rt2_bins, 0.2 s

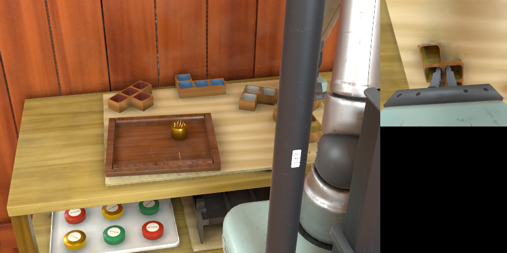R 415 -50 849, 0 0 -100, -7 100 0, 12. Camera -737 407 1622, 83 -13 -54, -16 -99 -1

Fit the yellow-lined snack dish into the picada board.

0 128 128 128 128 128 127 255
